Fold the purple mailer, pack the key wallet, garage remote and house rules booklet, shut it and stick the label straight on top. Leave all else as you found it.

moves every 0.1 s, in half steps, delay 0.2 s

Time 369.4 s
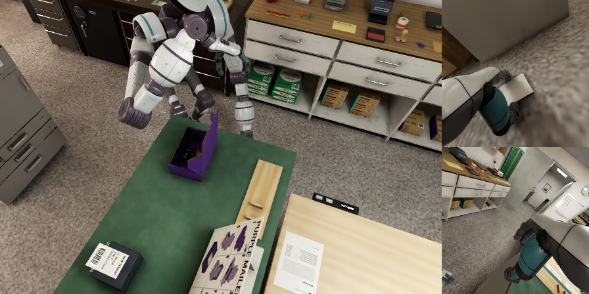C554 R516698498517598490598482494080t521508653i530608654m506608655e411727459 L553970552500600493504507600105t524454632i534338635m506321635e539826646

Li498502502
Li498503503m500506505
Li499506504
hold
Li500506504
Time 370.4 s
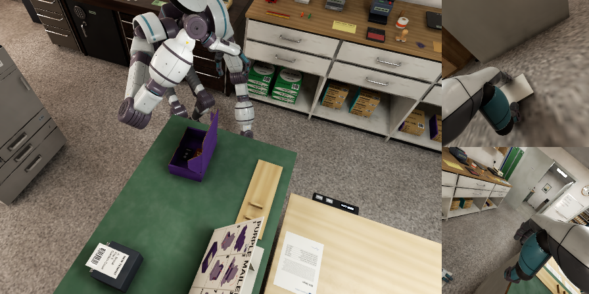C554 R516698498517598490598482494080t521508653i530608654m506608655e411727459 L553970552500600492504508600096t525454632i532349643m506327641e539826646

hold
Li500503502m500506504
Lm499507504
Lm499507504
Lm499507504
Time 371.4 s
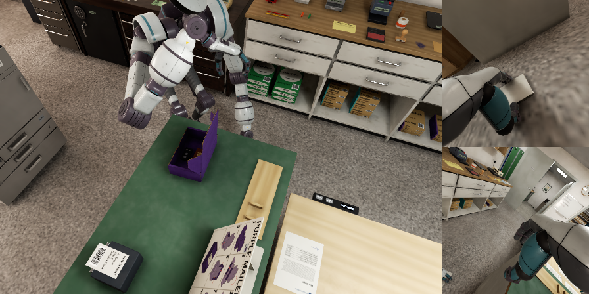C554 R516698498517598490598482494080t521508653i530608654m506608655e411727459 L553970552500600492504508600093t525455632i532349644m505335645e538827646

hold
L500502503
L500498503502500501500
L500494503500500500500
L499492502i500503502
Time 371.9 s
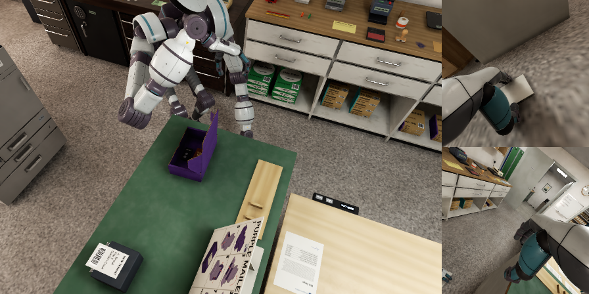C554 R516698498517598490598482494080t521508653i530608654m506608655e411727459 L553969552500600492504508600092t524456633i532350644m505337647e538827646

L498490499500500500500i500504502m500504502
L501488498m500502501
L502490501
L500492500
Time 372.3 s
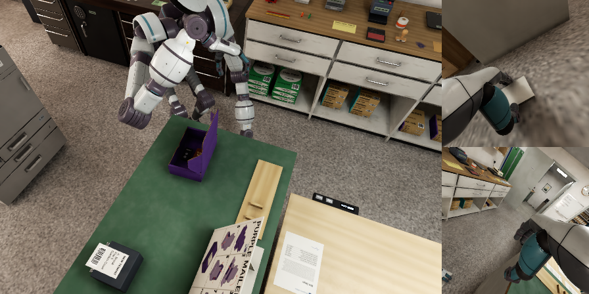C554 R516698498517598490598482494080t521508653i530608654m506608655e411727459 L552968552500600491504509600087t524456633i532354646m505342649e540826648

hold
L500498500
hold
hold
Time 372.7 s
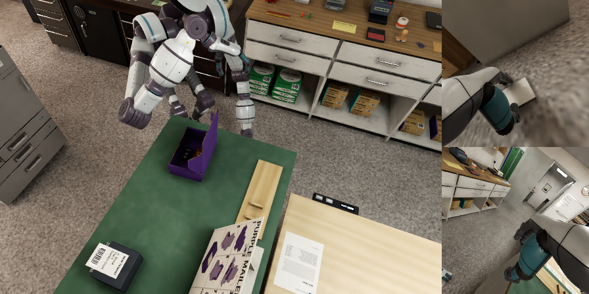C554 R516698498517598490598482494080t521508653i530608654m506608655e411727459 L552966552500600491504509600087t524456633i532355647m505343649e542825649

hold
Li501494497m501493496
Li502495497
Lm501493496
Li501497498m501493496
Li500497498m500493496
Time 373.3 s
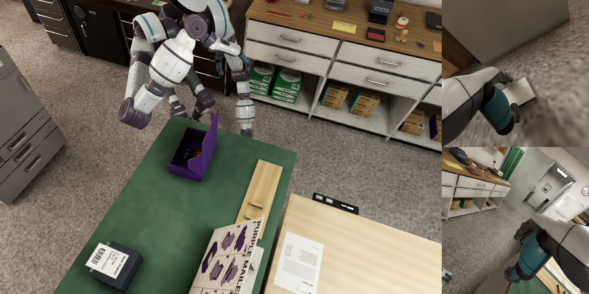C554 R516698498517598490598482494080t521508653i530608654m506608655e411727459 L552966552500600491504509600092t524456633i532350644m505338647e542825650

Li500497498m500493496
Li500497498m500495496
Li500497498m500496497
Li500497498
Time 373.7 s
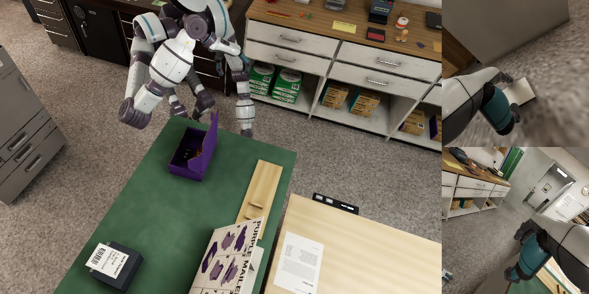C554 R516698498517598490598482494080t521508653i530608654m506608655e411727459 L552966552500600491504509600094t524456633i533353646m506330642e542825650

hold
hold
L502504504500502500500i500497498
L504510508500504500500
L502514507
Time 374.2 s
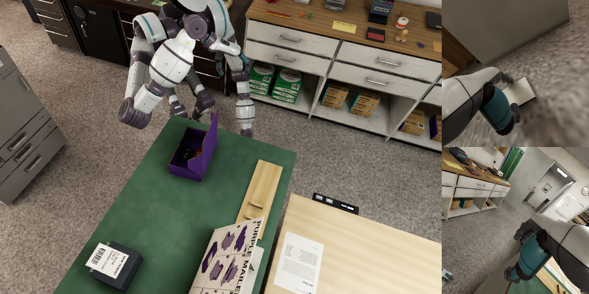C554 R516698498517598490598482494080t521508653i530608654m506608655e411727459 L552966552500600491504509600095t524456633i533355647m506326639e542825650

L500516503i501497499e471514491
L499516502500500500500i501497499e473512488
L499516502i502497499
L498510499i502497498
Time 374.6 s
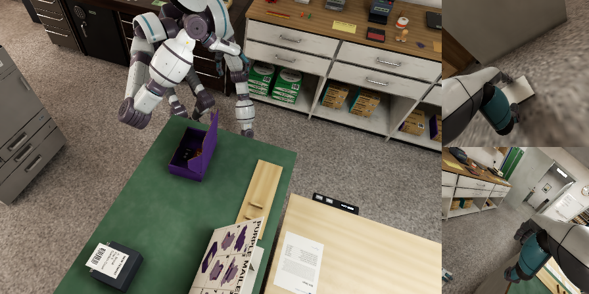C554 R516698498517598490598482494080t521508653i530608654m506608655e411727458 L553968553499600490506510599096t524456633i533353646m506326639e539826649

L500508497
L500506497503500500500i501497498
L500504494i500497498
Li499497497
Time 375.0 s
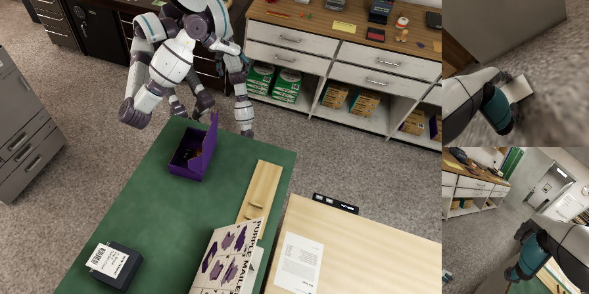C554 R516698498517598490598482494080t521508653i530608654m506608655e411727459 L553970553499600490506510599098t524455632i535348642m506326639e536827647

Li499496497
Li500495496
Li500496498
Li499502502
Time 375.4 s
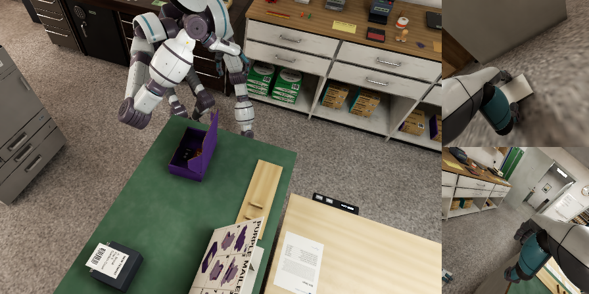C554 R516698498517598490598482494080t521508653i530608654m506608655e411727459 L553970552499600491506509599099t524455632i534345640m506326639e538827646

Li498502502
Li498503502
Li498505503
hold
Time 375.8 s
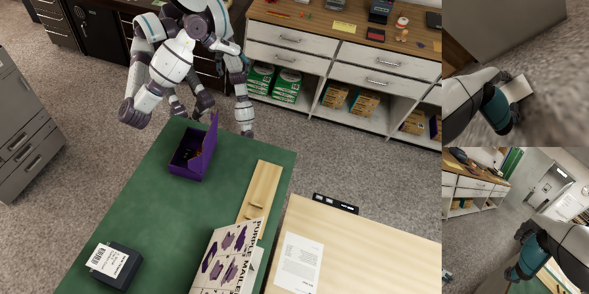C554 R516698498517598490598482494080t521508653i530608654m506608655e411727459 L553970552499600491506509599100t524455632i533343639m506326639e538827646

Li500503502
Li500503502
hold
hold
Li500503502
hold
hold
Li500502501
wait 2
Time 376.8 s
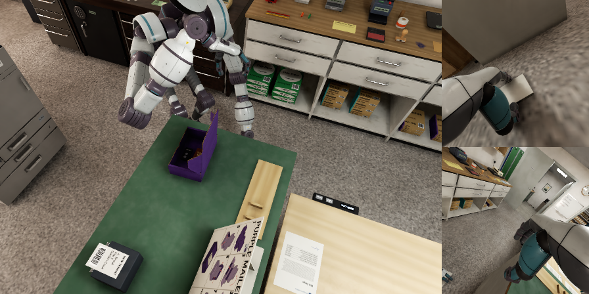C554 R516698498517598490598482494080t521508653i530608654m506608655e411727458 L553970552499600491506509599097t524455632i532349643m506326639e537827646

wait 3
L500504500503500500500
L500506500504500498500
hold
L498506499503500500500
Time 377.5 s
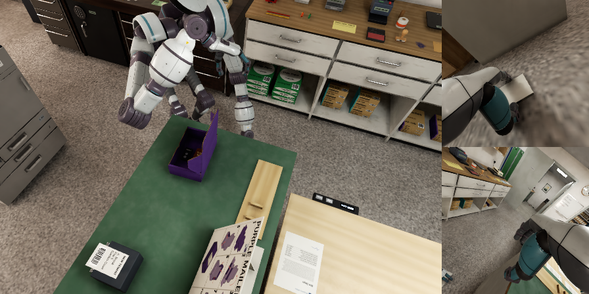C554 R516698498517598490598482494080t521508653i530608654m506608655e411727459 L553970552499600491506509599097t524455632i532349643m506326639e538827646

L500506500500500500500
L500504500
hold
L499504502500500500500
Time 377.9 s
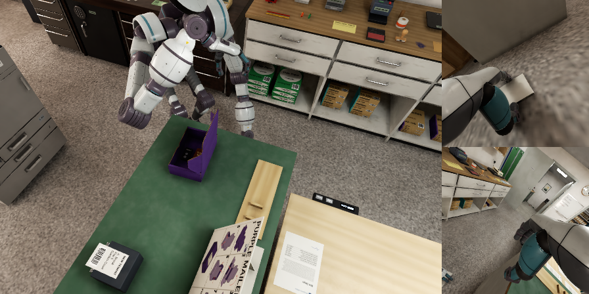C554 R516698498517598490598482494080t521508653i530608654m506608655e411727459 L553970552500600492506508600098t524455632i532349643m506326639e539827645

hold
hold
Lm500504503
hold
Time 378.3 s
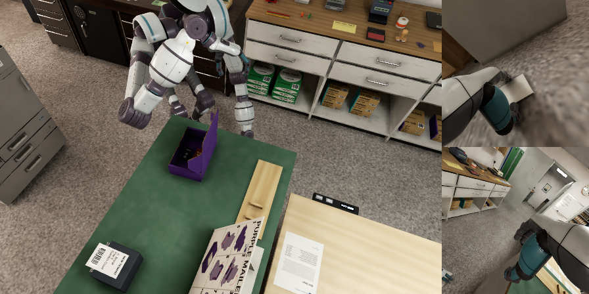C554 R516698498517598490598482494080t521508653i530608654m506608655e411727458 L553970552499600492506508599097t524454632i532349643m506326639e538827646

hold
hold
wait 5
L500502500497500500500
L500502500492500501500
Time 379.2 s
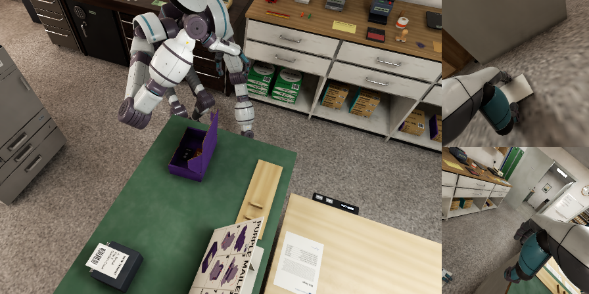C554 R516698498517598490598482494080t521508653i530608654m506608655e411727458 L553970552499600492506508599095t524454632i532349643m506330642e538827646

L500502500489500501500t500502501
L500500500487500500500
Lt500501501i500501501
hold
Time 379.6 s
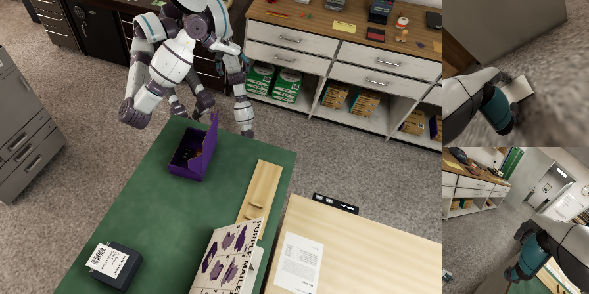C554 R516698498517598490598482494080t521508653i530608654m506608655e411727459 L553970552499599487506513599095t524455632i532350644m506330642e533828646

hold
hold
Lm500507504
hold
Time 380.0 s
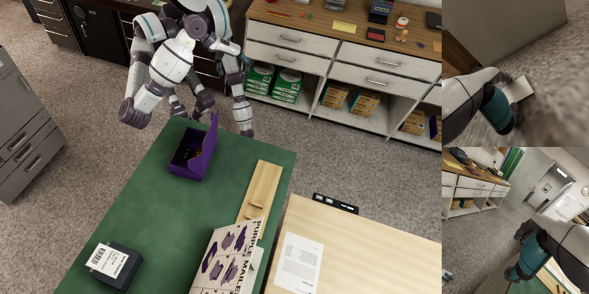C554 R516698498517598490598482494080t521508653i530608654m506608655e411727459 L553970552499599484506516599095t524455632i532351644m506330642e531829646

Lm500507504
Lm500507504
Lm500507504
Lm500507504
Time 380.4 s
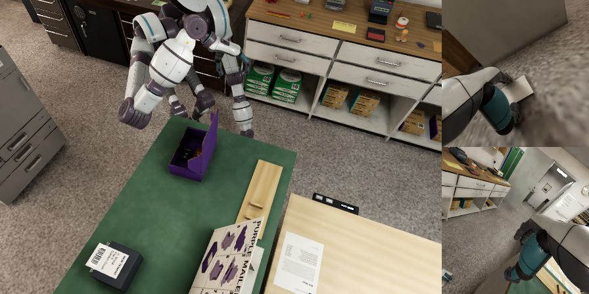C554 R516698498517598490598482494080t521508653i530608654m506608655e411727459 L553970552499599484506516599091t524455632i532351645m506337646e531829646

Lm500507503
Lm500507503
Lm500507503
Lm500506502
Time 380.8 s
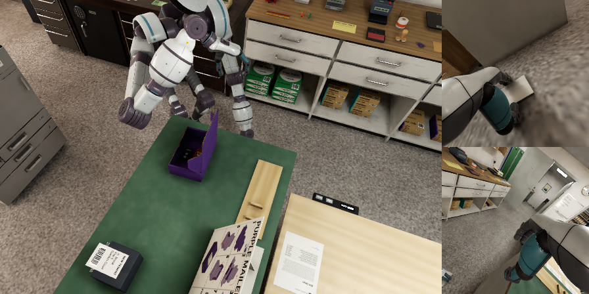C554 R516698498517598490598482494080t521508653i530608654m506608655e411727459 L553970552499599484506516599087t524455632i532351645m506346651e531829646

Lm499507503
hold
Lm500504502
hold
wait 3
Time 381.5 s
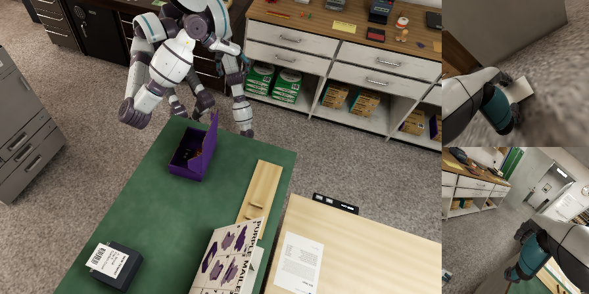C554 R516698498517598490598482494080t521508653i530608654m506608655e411727459 L553969552499599483506517598085t524456633i532351645m506351653e530829646

L499500502
L499496502
L499490502
L500486500
L500486500m500503501
L500486500
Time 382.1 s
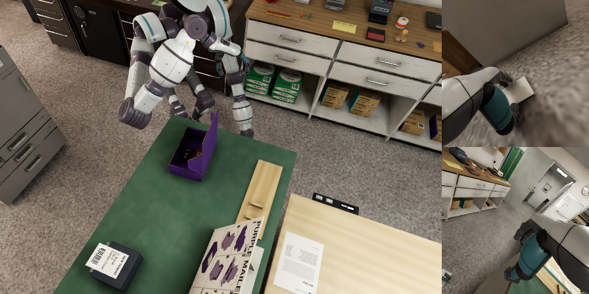C554 R516698498517598490598482494080t521508653i530608654m506608655e411727458 L553968552499599484506516598084t524456633i532351645m506353654e531829648

hold
hold
hold
hold
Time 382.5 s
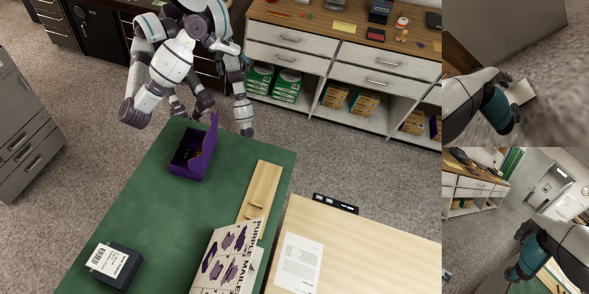C554 R516698498517598490598482494080t521508653i530608654m506608655e411727459 L553966552499599484506516599083t524456633i532351645m506355655e534828651

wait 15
L501494490507500501500
L499488483511500499500e555482494
L499482473514500499500e578472482
L496486480513500500500e592462468
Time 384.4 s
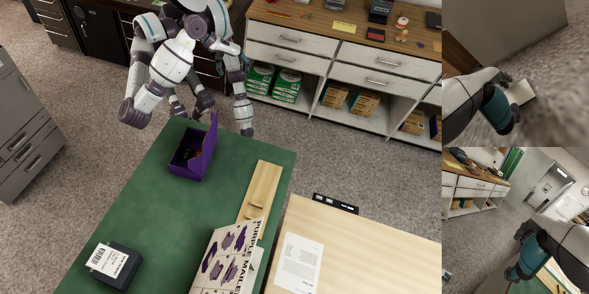C554 R516698498517598490598482494080t521508653i530608654m506608655e411727459 L552966552499599485506515599083t524456633i532351645m506355655e536827651

L495484478512500502500e602454448
L493490484512502502500e595452434
L499490489513502500500e589450426
L504490493513500500500e581448420
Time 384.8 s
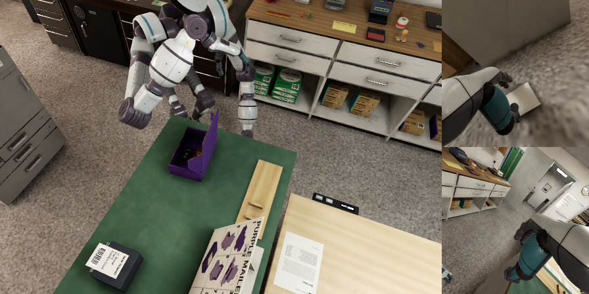C554 R516698498517598490598482494080t521508653i530608654m506608655e411727459 L552963547500600494505506600083t524456633i532351645m506355655e553820645

L505490491513500500500e567450418
L499492492513502500500
L504486485518500500500
L504482477521500500500
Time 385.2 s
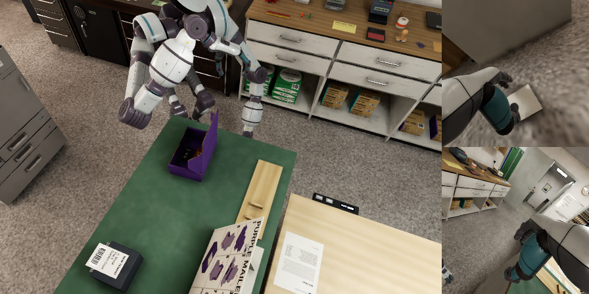C554 R516698498517598490598482494080t521508653i530608654m506608655e411727458 L552961545500600502506498600083t524456633i532351645m506355655e568811630

L506482474523500498500
L506488487e513462419
L501494493507502501500e504482467
hold
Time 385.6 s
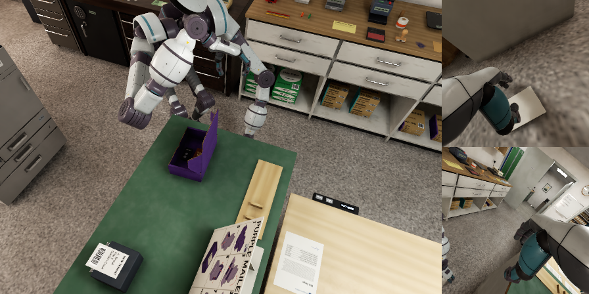C554 R516698497517598490598482494080t521508653i530608654m506608655e411727458 L553958542501599514505486599083t524456633i532351645m506355655e577800609

hold
Lt501500500
Lt517497504i501494496m500496499
Lt541475499i503485489m500483493
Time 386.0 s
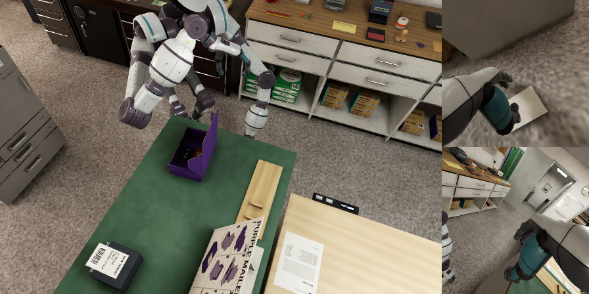C554 R516698498517598490598482494080t521508653i530608654m506608655e411727459 L553957541501599517506483598083t524456633i532351645m506355655e577798605

Lt554453486i504480484m500471485
Lt542436467i505478480m501462475
Lt508434456i503485486
Lt492455465i502491490m500484485
